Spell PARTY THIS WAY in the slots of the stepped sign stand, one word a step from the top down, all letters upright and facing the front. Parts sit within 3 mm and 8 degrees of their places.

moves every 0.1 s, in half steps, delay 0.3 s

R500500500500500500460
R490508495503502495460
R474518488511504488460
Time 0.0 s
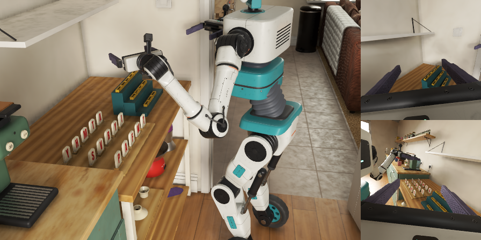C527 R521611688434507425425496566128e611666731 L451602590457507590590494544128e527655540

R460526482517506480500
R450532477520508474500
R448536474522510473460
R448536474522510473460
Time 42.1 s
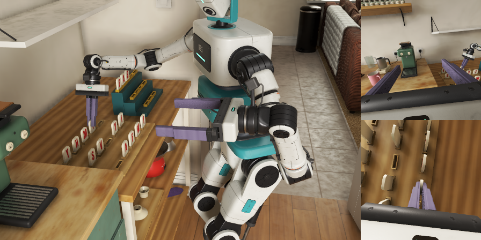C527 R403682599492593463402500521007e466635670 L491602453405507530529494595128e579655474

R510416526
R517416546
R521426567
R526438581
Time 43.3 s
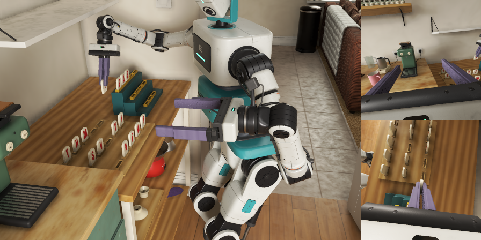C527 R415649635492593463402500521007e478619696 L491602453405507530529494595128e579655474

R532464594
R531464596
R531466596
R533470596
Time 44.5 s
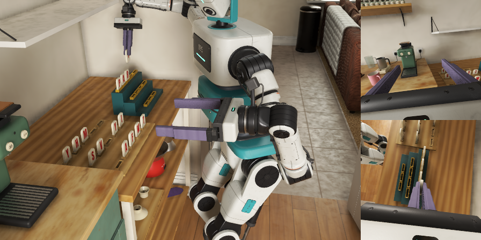C527 R435636693492593463402500520007e514585715 L491602453405507530529494595128e579655474

R500526500
hold
R500502500
R500500500
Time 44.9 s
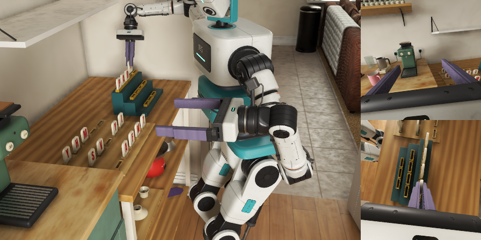C527 R435650695492593463402500520007e516585715 L491602453405507530529494595128e579655474

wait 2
R500504500
R502508499
R502512499
R500512500
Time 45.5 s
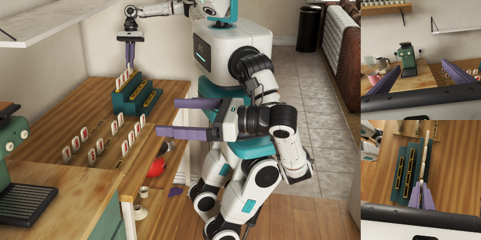C527 R435651695492593464402500521007e516585715 L491602453405507530529494595128e579655474

R500512500
R500510500
R500510500
R500512500
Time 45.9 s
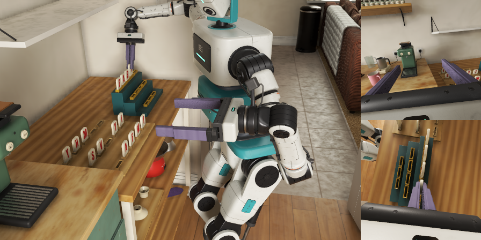C527 R436653695492593464402500521007e516585715 L491602453405507530529494595128e579655474

R500512500
hold
hold
hold
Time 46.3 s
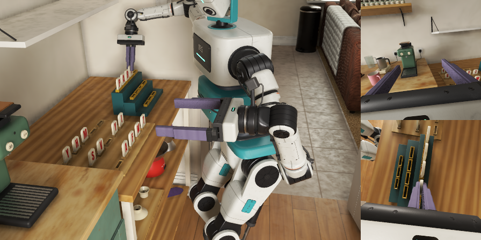C527 R436656695492593464402500520007e515585715 L491602453405507530529494595128e579655474

hold
R500502500500500500517
hold
hold
hold
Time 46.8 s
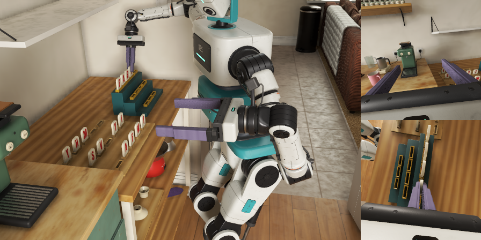C527 R436656695492593463402500521007e515585715 L491602453405507530529494595128e579655474

hold
hold
hold
hold
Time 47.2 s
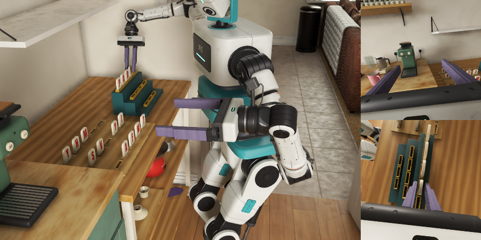C527 R436657695492593463402500521024e515585715 L491602453405507530529494595128e579655474

hold
hold
R500480500
R500454500
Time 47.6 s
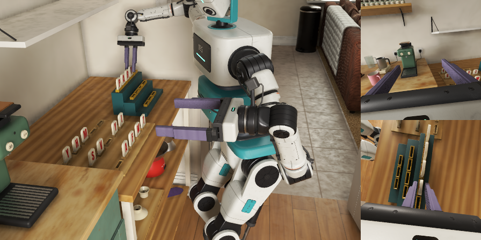C527 R436657695492593463402500521024e515585715 L491602453405507530529494595128e579655474

R500424497
R499408493
R498416480
R497436460
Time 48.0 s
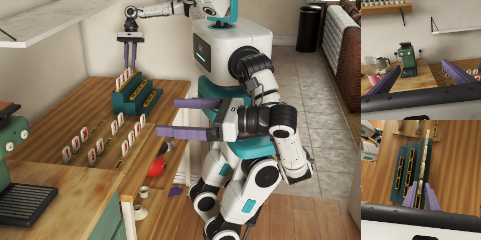C527 R436650695492593463402500521024e516584715 L491602453405507530529494595128e579655474

R494464433502500499500e479520500
R493488410e474532501
R491512399e473534500
R491528396
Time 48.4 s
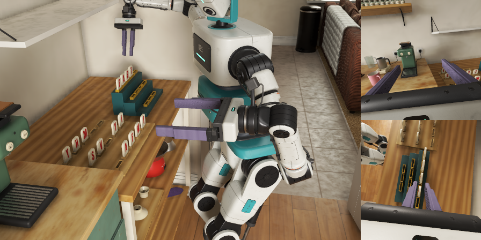C527 R435633688492593464402500521024e515584715 L491602453405507530529494595128e579655474

R493536395
R491536396500500500500
R491538396
R491538396500500500500
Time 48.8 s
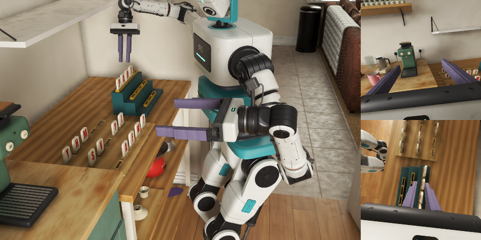C527 R433637666492593465402500521024e508592714 L491602453405507530529494595128e579655474

R491538396
R491536396500500500500
R494536396502500499500
R494538396
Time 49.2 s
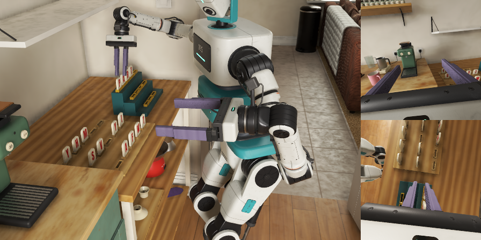C527 R432645643493594466402500521024e494609709 L491602453405507530529494595128e579655474

R491538396
R492540397
R492546400
R493552407
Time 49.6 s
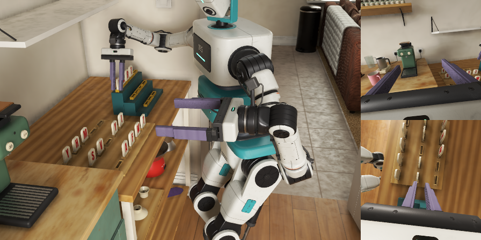C527 R430653620493594467402501521024e479622696 L491602453405507530529494595128e579655474

R493556426
R496558447501500502500
R498544473
R501524492
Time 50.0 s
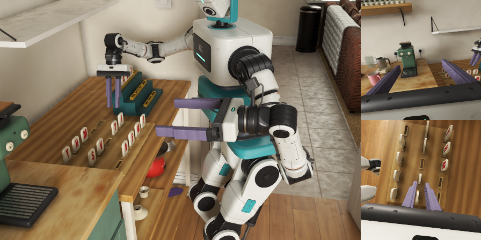C527 R428664599494594467402501521024e470630682 L491602453405507530529494595128e579655474

R500510500
hold
R500500500
hold
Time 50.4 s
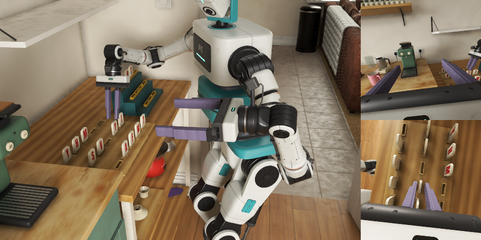C527 R428672594493594467402500521024e469634677 L491602453405507530529494595128e579655474

R500502500
R500512500
R500522500497500500500
R500532500
R501538502
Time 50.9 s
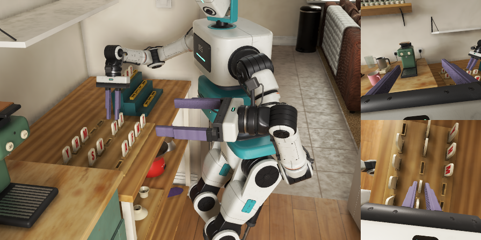C527 R428673594493594467402500521024e469635677 L491602453405507530529494595128e579655474

R500534500
R500526500
R500514500
hold
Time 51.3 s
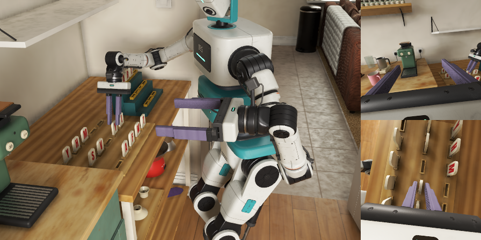C527 R428680594493594466402501521024e471637678 L491602453405507530529494595128e579655474

hold
R500500500500500500476
hold
hold
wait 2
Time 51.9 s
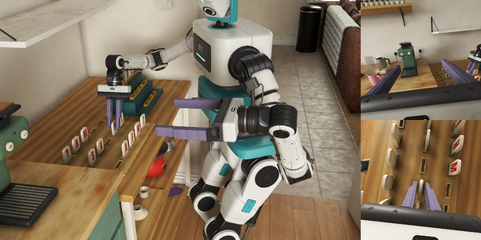C527 R428682594493594466402500521024e472638678 L491602453405507530529494595128e579655474

hold
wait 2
R500480500
R500456503
R501432513
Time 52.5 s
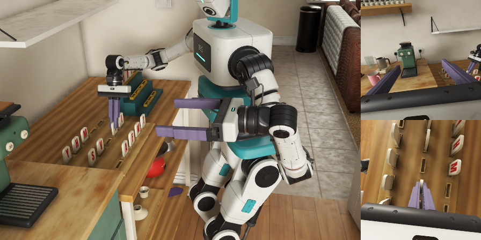C527 R428682594493594466402500521007e472638678 L491602453405507530529494595128e579655474

R504416529
R505416551
R507428574
R508444588
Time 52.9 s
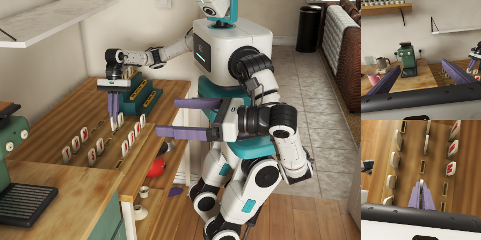C527 R428674595493594466402500521007e470635679 L491602453405507530529494595128e579655474

R509454596
R509462598
R509468601
R509470604
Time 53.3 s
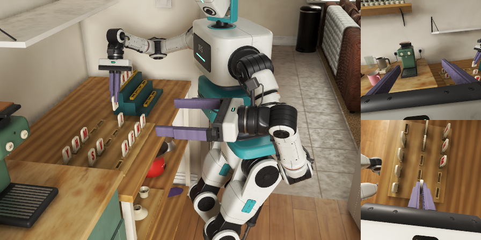C527 R429658610493594466402500521007e474626689 L491602453405507530529494595128e579655474

R509470604
R509470601
R509468601
R509468601
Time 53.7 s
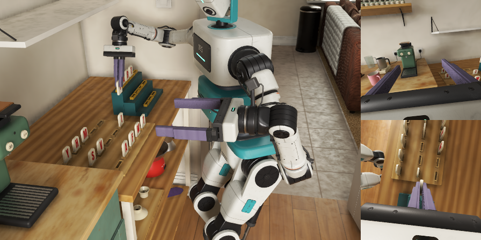C527 R431650632493594466402500521007e486616703 L491602453405507530529494595128e579655474

R510468603
R510470603
R509470604
R509470604
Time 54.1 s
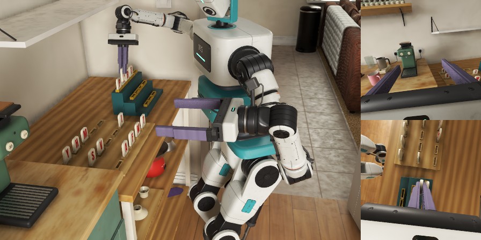C527 R434643655493594466402500521007e502600713 L491602453405507530529494595128e579655474

R510470603
R510474603503500500500
R509480601
R508496597
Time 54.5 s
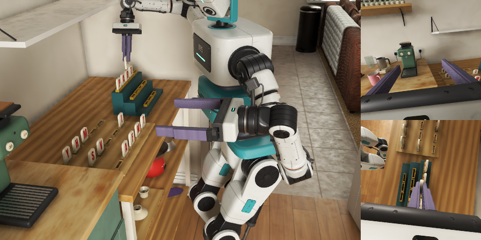C527 R436636678493594466402500521007e513585714 L491602453405507530529494595128e579655474

R507516587
R506544561
R503564534
R500572516
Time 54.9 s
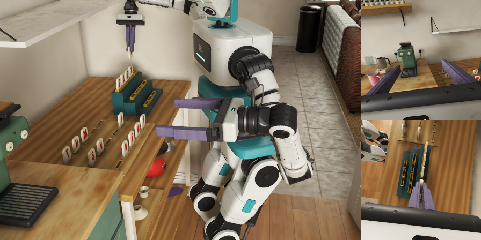C527 R438632700492594466402500521007e516583714 L491602453405507530529494595128e579655474

R500570506500500500500
R500550500
R500528500
R500510500
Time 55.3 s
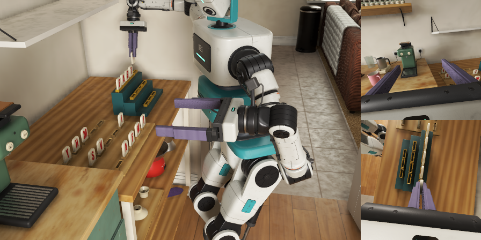C527 R439644709493594466402500521007e516583715 L491602453405507530529494595128e579655474

hold
hold
hold
R500502500
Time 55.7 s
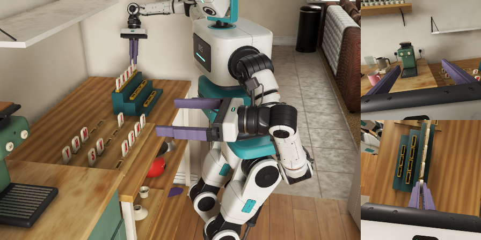C527 R439651709493594466402500521007e516584715 L491602453405507530529494595128e579655474

R500506500
R502510499
R502512499
R500512500
R500512500
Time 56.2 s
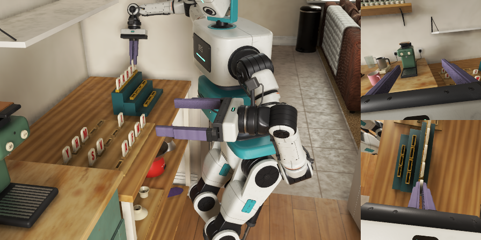C527 R439652709493594466402500521007e516584715 L491602453405507530529494595128e579655474

R500512500
R500510500
R499510498
hold
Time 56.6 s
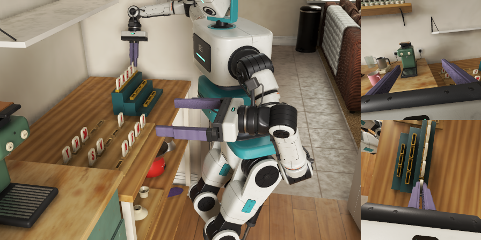C527 R439655709493594466402500521007e516584715 L491602453405507530529494595128e579655474

R500502500
hold
hold
R500502500500500500517
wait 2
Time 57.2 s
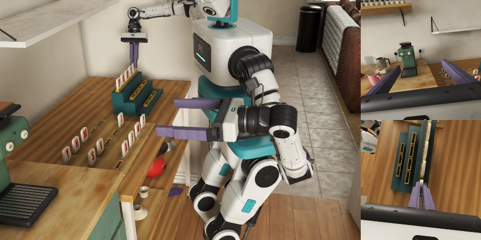C527 R439656709493594466402500521007e516585715 L491602453405507530529494595128e579655474

hold
hold
hold
hold
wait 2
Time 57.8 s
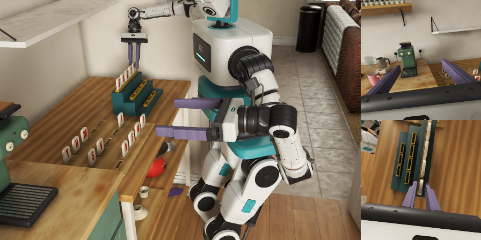C527 R439657709493594466402500521024e516585715 L491602453405507530529494595128e579655474

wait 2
R500480500
R500456500
R500430497
R502416490
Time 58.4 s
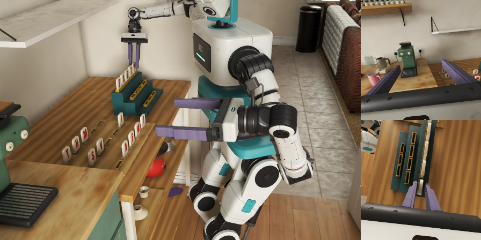C527 R439657709493594466402500521024e516585715 L491602453405507530529494595128e579655474

R506424473
R510446451
R512474426
R514498407502500499500
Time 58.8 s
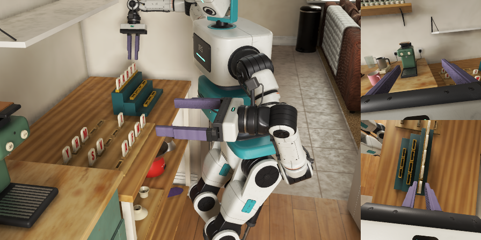C527 R439643708493594466402500521024e517583715 L491602453405507530529494595128e579655474

R519518401
R519528398
R518534399500500500500
R517536398
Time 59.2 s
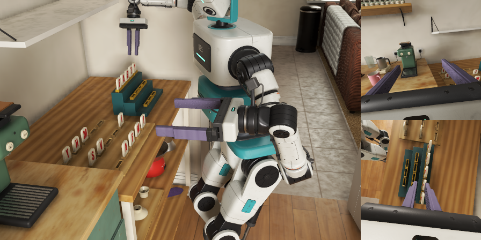C527 R441636693493594468402500521024e521579714 L491602453405507530529494595128e579655474

R517538398
R518538399500500500500
R516536400
R518536399500500500500
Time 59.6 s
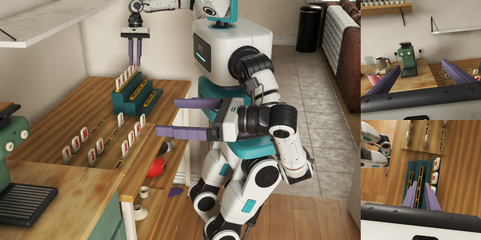C527 R445643671493595469402500521024e522578714 L491602453405507530529494595128e579655474

R518536399
R518536399500500500500
R516536400
R515536402e411642456
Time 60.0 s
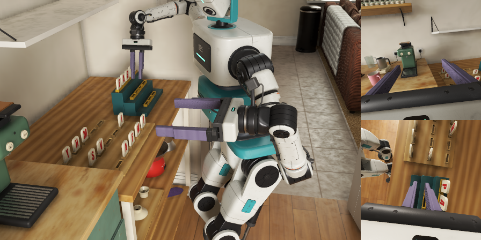C527 R449651649493595470402500521024e514584714 L491602453405507530529494595128e579655474

R516538400500500500500e415624439
R516542403e424598431
R515546420
R511546440500500500500
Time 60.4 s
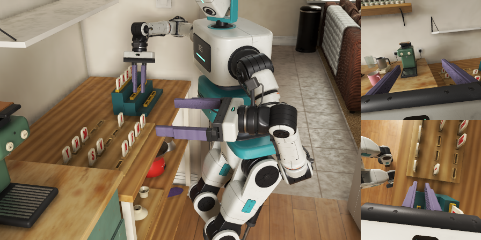C527 R453659627493595470402500521024e496611710 L491602453405507530529494595128e579655474

R508536466
R502522487
R502510499
hold
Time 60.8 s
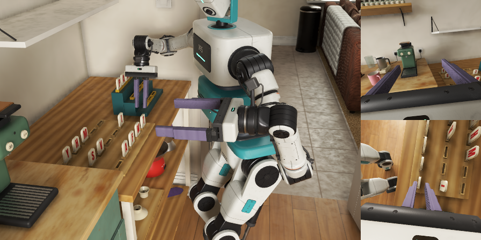C527 R456669609493595471402500521024e483628697 L491602453405507530529494595128e579655473

hold
hold
R500512500
R499526498
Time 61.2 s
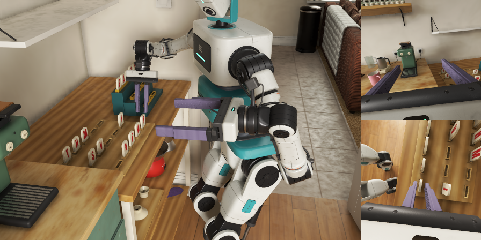C527 R456672608493595471402500521024e483630696 L491602453405507530529494595128e579655473

R497534500499500498500
R500538500
R500534500
R500526500
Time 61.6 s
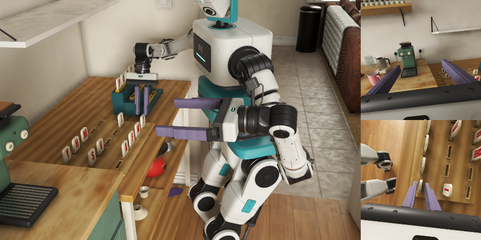C527 R456676608494595470402500521024e484631696 L491602453405507530529494595128e579655473

R500514500
hold
hold
R500500500500500500476
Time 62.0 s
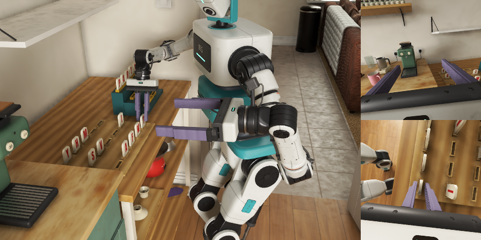C527 R456682608494595470402501520024e486633697 L491602453405507530529494595128e579655473

hold
hold
hold
hold
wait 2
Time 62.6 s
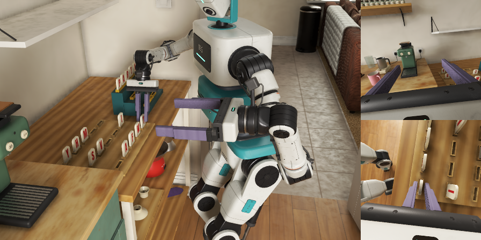C527 R456682608494595470402501520012e487633697 L491602453405507530529494595128e579655473

hold
R500482500
R500464503
R496454514
R491452529
R485454553
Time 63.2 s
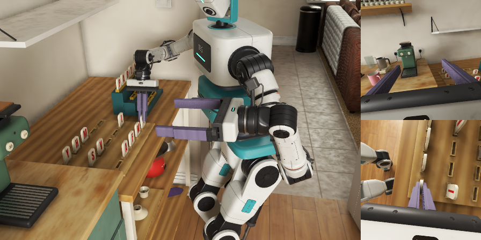C527 R456681608494595470402500521007e486632697 L491602453405507530529494595128e579655473

R477458576
R474462589
R474466595
R473470596
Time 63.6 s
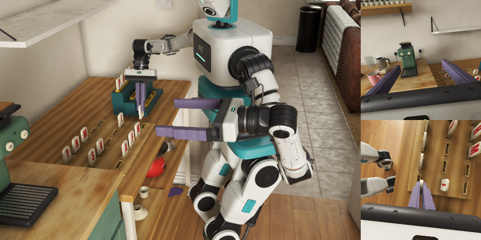C527 R454671614494595470402500521007e488625701 L491602453405507530529494595128e579655474

R471474595
R473478596503500500500
R473484593
R478498575501502502500
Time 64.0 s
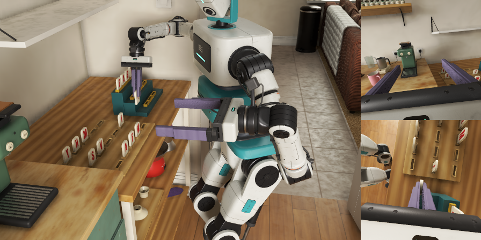C527 R448663635494595470402501520007e501604712 L491602453405507530529494595128e579655474

R485510553
R492514531
R498514510
hold
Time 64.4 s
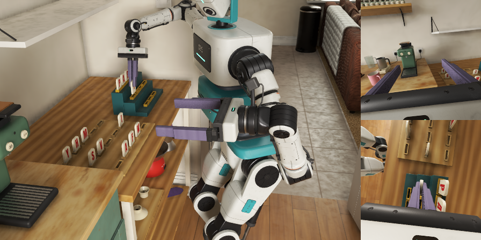C527 R443660654494595470402500521007e510587714 L491602453405507530529494595128e579655474

R500504500
hold
hold
hold
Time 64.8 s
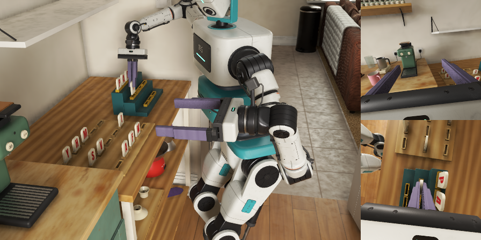C527 R442663658493595471402500521007e511585714 L491602453405507530529494595128e579655473

R499504498499498498500
R499508498
R499512498
R499512498
R500512500
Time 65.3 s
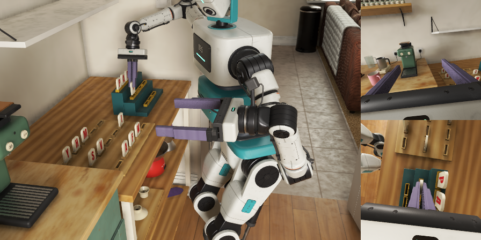C527 R442663658494595470402500521007e510586714 L491602453405507530529494595128e579655473

R500510500
R500510500
R500512500
R500512500
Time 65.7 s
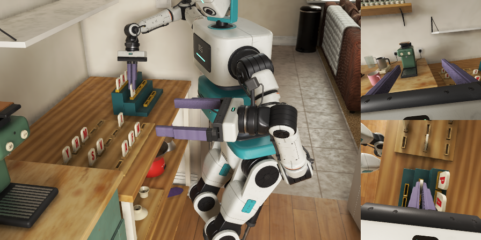C527 R441666657494595470402501520007e509587714 L491602453405507530529494595128e579655473

R500508500
hold
hold
hold
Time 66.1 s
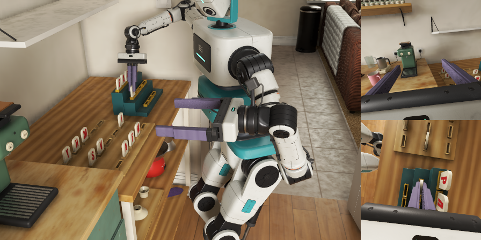C527 R441668657494595470402500520007e509588714 L491602453405507530529494595128e579655473

hold
R500500500
hold
hold
hold
R500500500500500500517
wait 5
